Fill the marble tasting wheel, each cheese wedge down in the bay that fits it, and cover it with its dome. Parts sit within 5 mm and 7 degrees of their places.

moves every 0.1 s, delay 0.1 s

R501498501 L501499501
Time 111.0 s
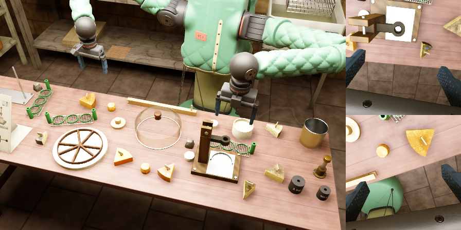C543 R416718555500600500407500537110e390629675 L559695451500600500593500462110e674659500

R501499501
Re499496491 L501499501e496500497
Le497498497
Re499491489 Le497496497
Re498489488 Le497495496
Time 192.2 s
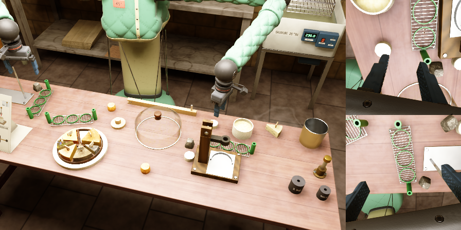C543 R337718550500600500400500507110e274607645 L562735502500600500443500418044e628651609

L557500505500499500500e512505522
L555500505500499499500
L556501505500499499500
L556500505
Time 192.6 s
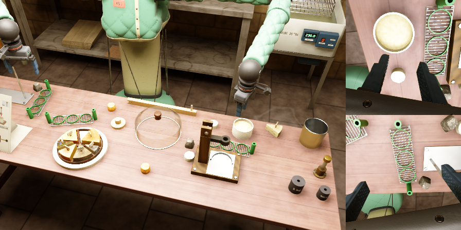C543 R338718550500600500400500507110e274607645 L586736504500600500444500417044e634655620

L556501505500499500500
L555503504e504505509
L552506504500499499500e503503508
L546507504e502504505
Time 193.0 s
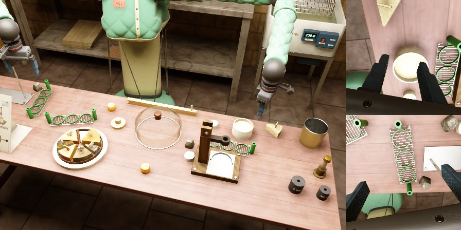C543 R338718550500600500400500507110e274607645 L609738505499600500445500416044e637658627

L538510504500499499500e501505502
L528513503e499505496
L516514502e499508496
L508512502
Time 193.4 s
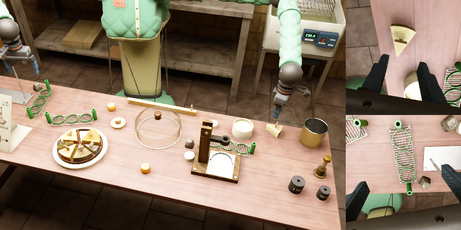C543 R338718550500600500400500507110e274607645 L624743506500600500446500416044e638661629

L502506502
L500501501499499500500
hold
hold
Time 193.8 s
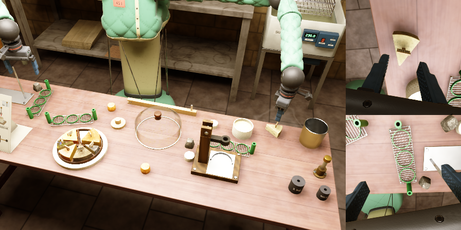C543 R338718550500600500400500507110e274606644 L625746506500600500447500415044e638662629

hold
hold
L498498501
L497497501
L497497501
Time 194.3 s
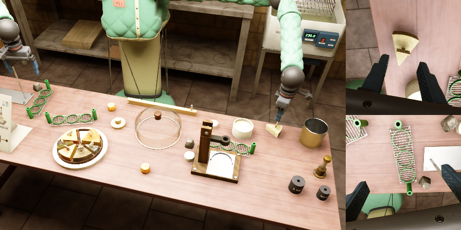C543 R338718550500600500400500507110e274606644 L625746506500600500447500415044e638662629

hold
hold
L499510501500501500500
L499522501
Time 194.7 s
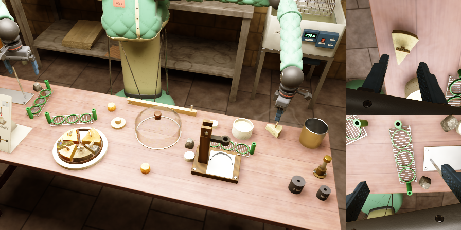C543 R338718550500600500400500507110e274606644 L624748506500600500446499416044e638662629

L500529501
L500528501
L499520501
L499512501
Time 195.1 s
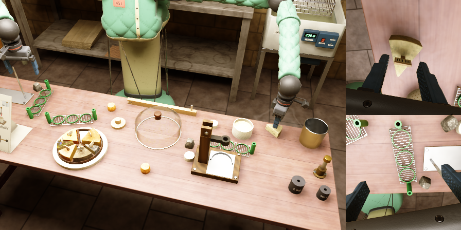C543 R338718550500600500400500507110e274606644 L625759506500600500446500416044e637665626

L499504501
hold
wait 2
L499498501500500500497
L499498501500500500496
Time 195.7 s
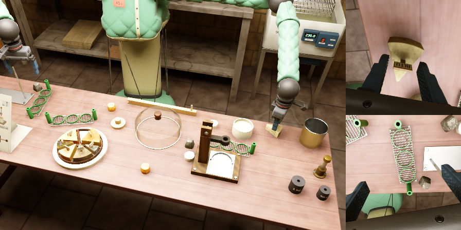C543 R338718550500600500400500507110e274606644 L625761506500600500446500416044e637665626

hold
L499497501500500500497
hold
L499498501500500500497
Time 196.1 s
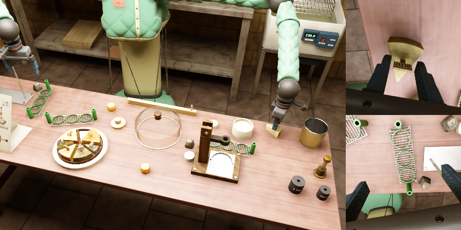C543 R338718550500600500400500507110e274606644 L624761506500600500446500416037e637665626

hold
L500498501500500500497
hold
L499497501500500500497
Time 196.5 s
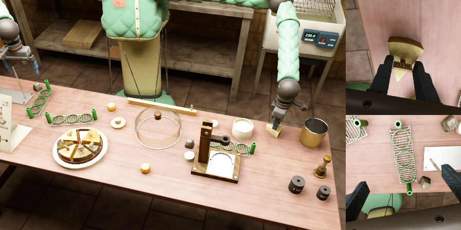C543 R338718550500600500400500507110e274606644 L625761506499600500446500416031e637665626

L499498501
L499498501500500499497
hold
hold
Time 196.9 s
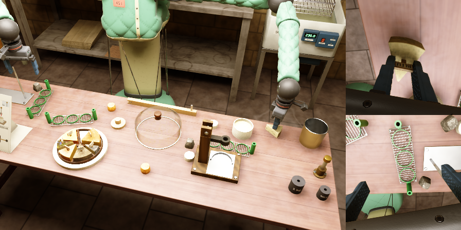C543 R338718550500600500400500507110e274606644 L624761506500600500446500416026e637665626

L500493501
L500484501
L499472501e499494499
L499461502e500490502
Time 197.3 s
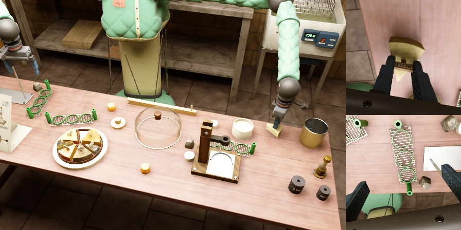C543 R338718550500600500400500507110e274606645 L625757506500600500446500416026e637664627

L496452501
L492447500
L484453500500502500500
L474459500500506500500
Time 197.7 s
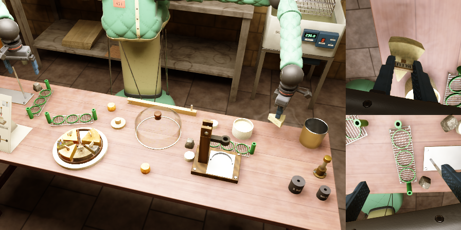C543 R337718550500600500400500507110e274607645 L622739506500600500446500416026e638661630

L464468500500513500500
L455474499500522500500
L450482499500528500500e493488483
L446488498500530500500
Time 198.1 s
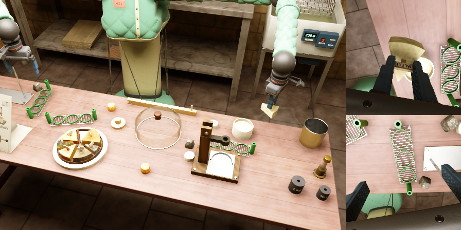C543 R338718550500600500400500507110e274607645 L607727505500600500428500431026e637658627

L444492498500531500500
L442495499500532500500
L443496499500532501500
L443496499500532501500e485490469
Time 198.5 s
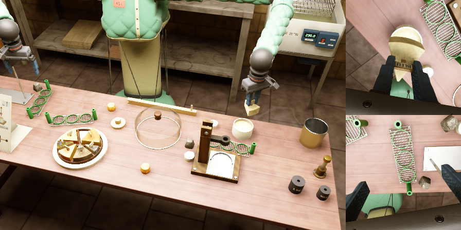C543 R338718550500600500400500507110e274607645 L584725505500600500405500469026e634655619

L443495499500532500500e484487469
L442495499500532500500
L443496499500532500500
L443496499500532500500
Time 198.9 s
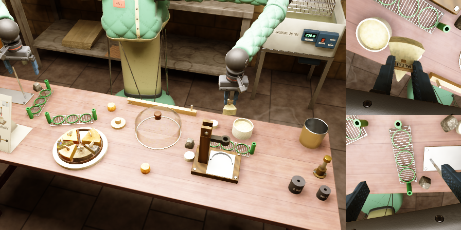C543 R337718550500600500400500507110e274607645 L560724504500600500401500515026e628651608

L444496499500531500500e477491464
L443496499500531501500e475491463
L443495498500532501500e473491463
L443496499500532500500e471493462
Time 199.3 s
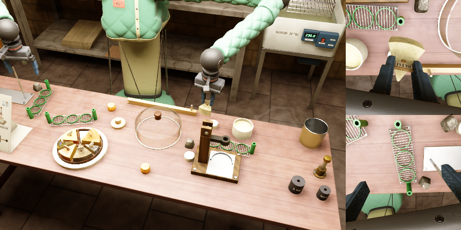C543 R337718550500600500400500507110e274606645 L537723503500600500418500557026e619647595

L442496499499532500500e469493462
L444496499500531500500e468494463
L444497499500532500500e466496463
L443496498500532500500e464498463
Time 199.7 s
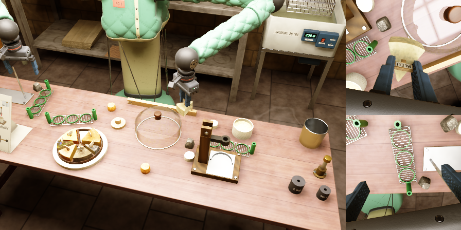C543 R337718550500600500400500507110e274607645 L513722502500600500453500588026e607644581

L444496498500532501500e462498464
L444496499500532501500e460498465
L445496499500532500500e459500466
L443496499499532500500e456501466
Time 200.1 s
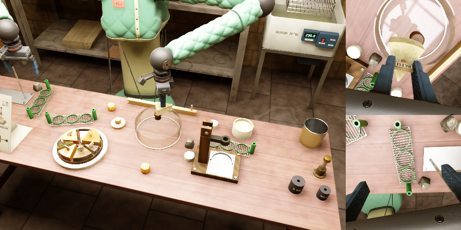C543 R337718550500600500400500507110e274607645 L489721501500600500497500600026e591642568

L445497499500531500500e457502469
L444496499500532501500e455503470
L444496499500532501500e453505471
L444496498500532500500e450504472
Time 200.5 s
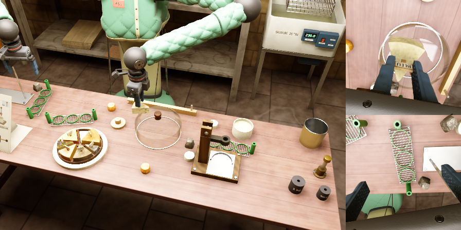C543 R337718550500600500400500507110e274606645 L466721500500600500542500591026e574642557

L444496499500532500500e449505474
L445496499499532501500e450505477
L446497499499532501500
L445497499499532500500
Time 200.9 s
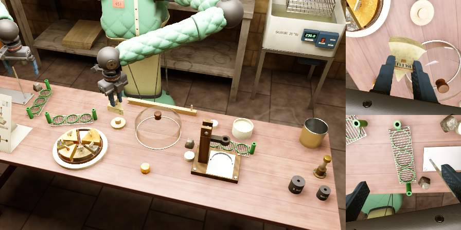C543 R337718550500600500400500507110e274606645 L442720500500600500578500562026e555643548

L448501498500530500500
L449505498500530500500
L452513499500530501500
L459521500500528501500e454520488
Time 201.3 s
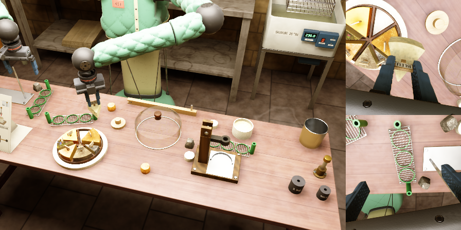C543 R337718550500600500400500507110e274606645 L420721499500600500597500523026e535647542

L468528500500523500500
L478533500499516500500
L487536500499509501500
L494534501
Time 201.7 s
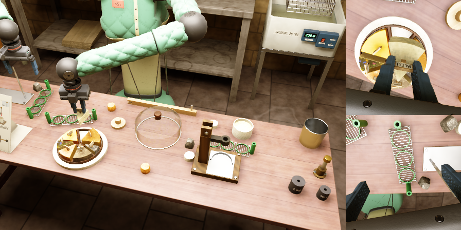C543 R337718550500600500400500507110e274606645 L407734498500600500600500493026e525656539

L499527500
L501520501500500500500
L501511501
hold
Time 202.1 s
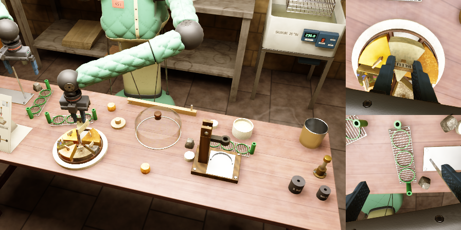C543 R337718550500600500400500507110e274606645 L406746498500600500600500491026e523661538

hold
hold
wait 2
L503499501
hold
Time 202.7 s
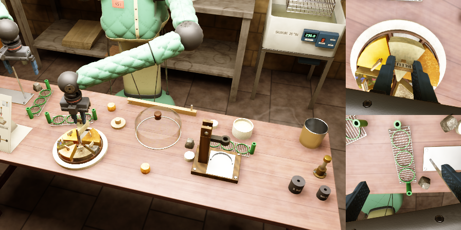C543 R337718550500600500400500507110e274606645 L406746498500600500600500491026e523661538

hold
hold
L501506500
L501515499
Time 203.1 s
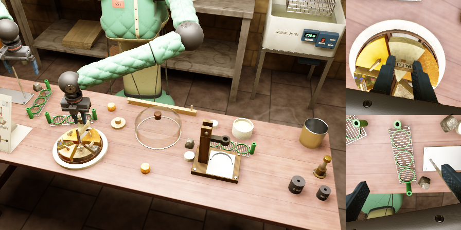C543 R337718550500600500400500507110e274606645 L407747498500600500600500491026e523662538

L502520500
L501517500
L501512501
L501508501
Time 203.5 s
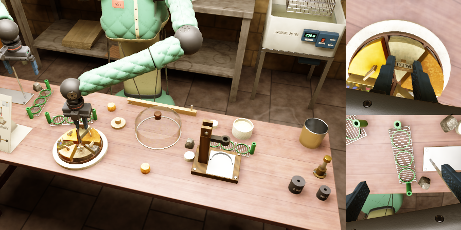C543 R337718550500600500400500507110e274606645 L407755498500600500600500491026e523666538

L501504501
hold
hold
hold
L501499501500500500530
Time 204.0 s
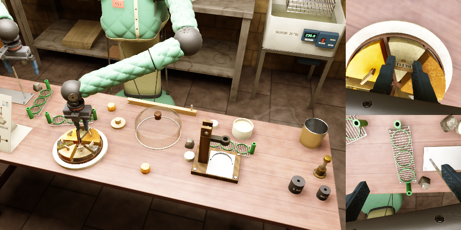C543 R337718550500600500400500507110e274606645 L407756498500600500600500491026e523667538

hold
hold
hold
hold
L500498501
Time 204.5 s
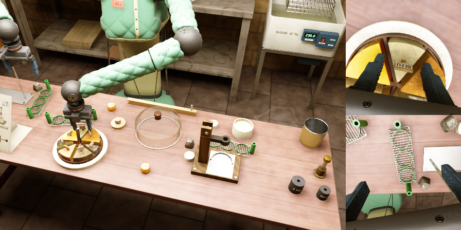C543 R337718550500600500400500507110e274606645 L407757498500600500600500491056e523667538

L500494501
L501485501e496494500
L502474501
L502464501
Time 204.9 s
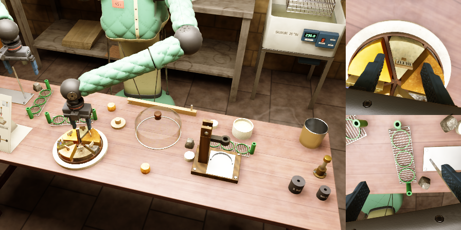C543 R337718550500600500400500507110e274606645 L407752498500600500600500491056e523663538

L510463502
L524467503
L538476505
L547482506
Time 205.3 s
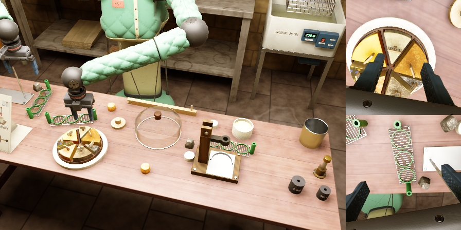C543 R337718550500600500400500507110e274606645 L415739499500600500600500491056e532656540

L554486507e543493510
L556490507
L556492508
L556495508
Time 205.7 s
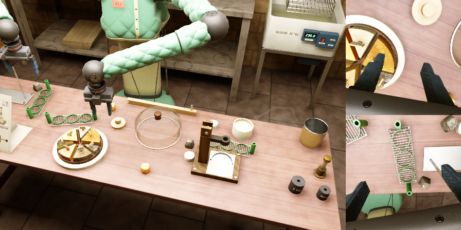C543 R337718550500600500400500507110e274606645 L437735501500600500600500491056e554653546

L555495507e543500517
L555495507e542498519
L557494507
L555494508
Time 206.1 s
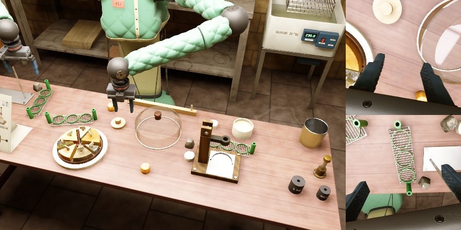C543 R337718550500600500400500507110e274607645 L460733504500600500600500491056e573652555

L554495507
L551495507e534501522
L543496506
L537496505
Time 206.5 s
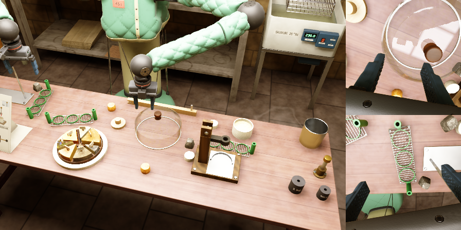C543 R337718550500600500400500507110e274607645 L480731506500600500600500491056e590652565

L528497504
L521497503
L513498502
L506499501
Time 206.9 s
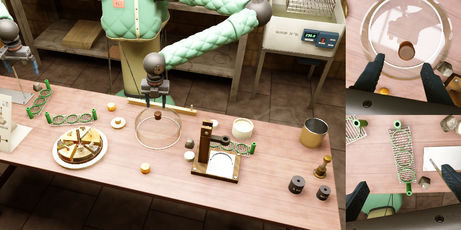C543 R337718550500600500400500507110e274607645 L489731507500600500600500491056e597652570

hold
hold
hold
L501510502
L502523502e496510495
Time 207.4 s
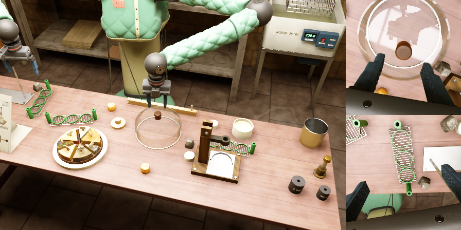C543 R337718550500600500400500507110e274607645 L490731507500600500600500491056e597653570

L502530501
L501529500
L500522501
L500514501
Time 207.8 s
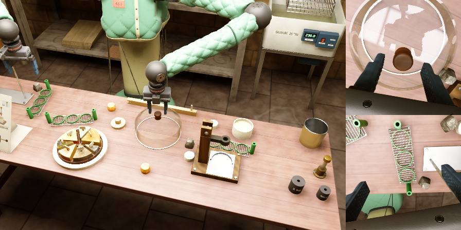C543 R337718550500600500400500507110e274607645 L490743507500600501600500491056e596658569

hold
L501501502
hold
L501499501
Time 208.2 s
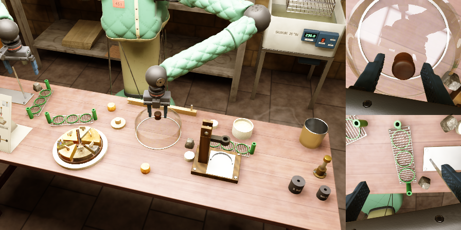C543 R337718550500600500400500507110e274607645 L490746507500600500600500491056e596659569

L501498500500500500496
hold
hold
L501499501499500500496
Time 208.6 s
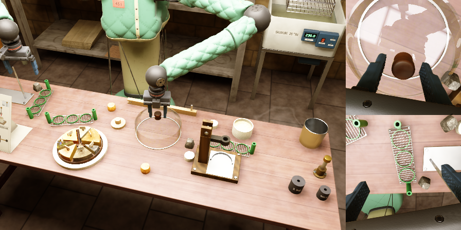C543 R337718550500600500400500507110e274607645 L490746507500600500600500491052e596659569

hold
L501499501500500500496
hold
L501499501500500500496
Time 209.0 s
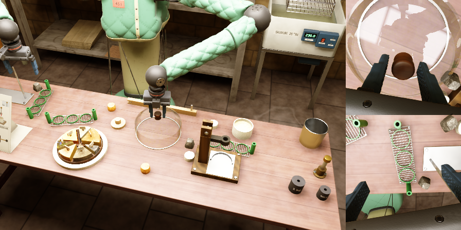C543 R337718550500600500400500507110e274607645 L490746507500600500600500491044e596659569

hold
L501499501500500501496
hold
L501499501500500500496
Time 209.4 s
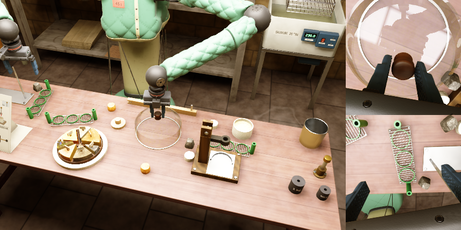C543 R337718550500600500400500507110e274607645 L490746507500600500600500491036e596659569

hold
L501498501500500500496
hold
L501498501500500500496
L501497501
L500489501
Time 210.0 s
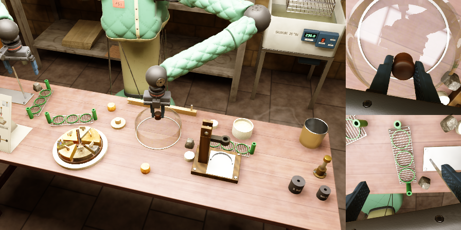C543 R337718550500600500400500507110e274607645 L490746507500600500600500491031e596659569

L500479501500500500505
L500465501e498485500
L500455501e500482502
L497447499e497481500
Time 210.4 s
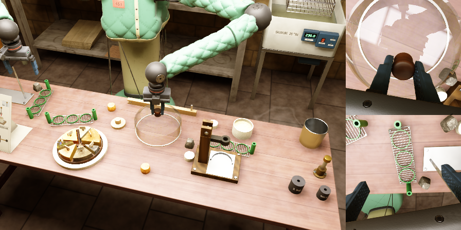C543 R337718550500600500400500507110e274607645 L490737507500600500600500491031e597653570

L492449498e492483496
L481455495e481481488
L470460491e472483481
L460471488e464489475
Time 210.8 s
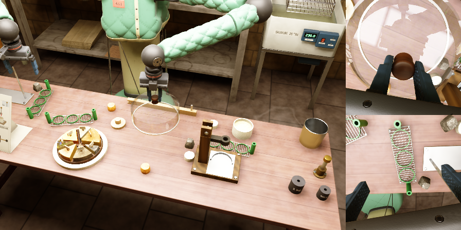C543 R337718550500600500400500507110e274607645 L484718506500600500600500491031e591645567

L455479487e458492472
L451488487e454496471
L448491485e450496471
L448495485e448500472
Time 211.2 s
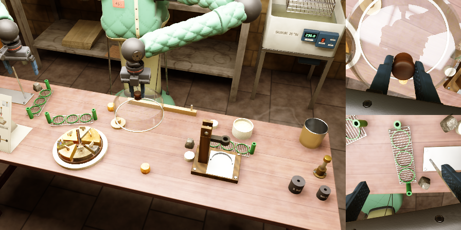C543 R337719550500600500400500507110e274607645 L465711500500600500600500491031e574642557

L448496485e446503473
L447497485e445504475
L448498485e445504478
L447497485e443505480
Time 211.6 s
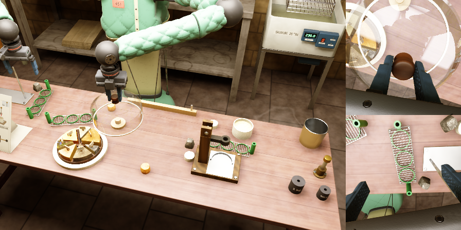C543 R337718550500600500400500507110e274606645 L443711493500600500600500491031e554641548

L447499486e442507482
L449502486e442510484
L450506486e442513486
L457512487e448516489
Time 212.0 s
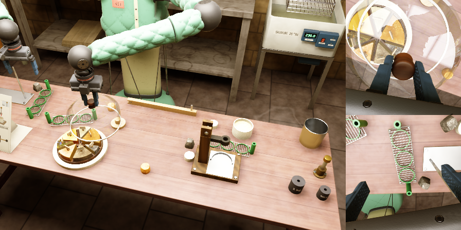C543 R337718550500600500400500507110e274606645 L421712487500600501600500491031e532643542

L463517489e453519491
L476522492e466520494
L486523496e474520495
L495519498e483519496
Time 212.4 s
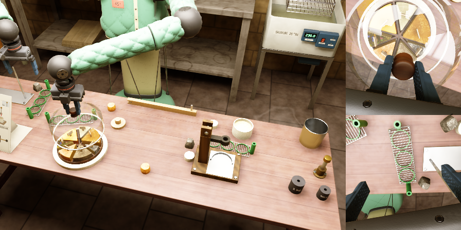C543 R337719550500600500400500507110e274606645 L406721482500600500600500491031e519649539

L499514500e488516497
L501505501e490509498
L501500501e491506499
hold
